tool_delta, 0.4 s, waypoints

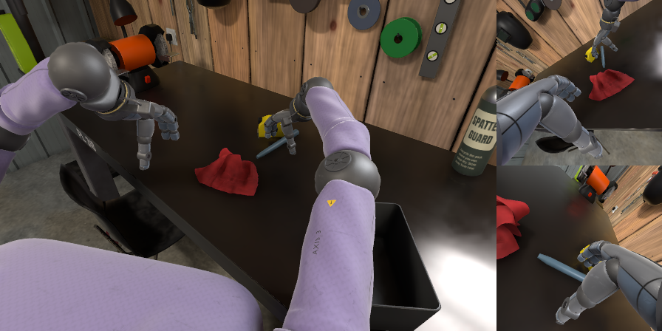R 72 449 715, -2 100 3, -52 -4 85, 83, tips 17 -11 104, 26 92 107, 7 92 107. L -183 302 477, 0 100 0, -25 0 -97, 83, tips 17 11 104, 26 -92 107, 7 -92 107. Camera 1382, -3 59 80, 100 4 0

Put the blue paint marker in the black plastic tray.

R498500525499499498500i500500500m500500500 L500500500
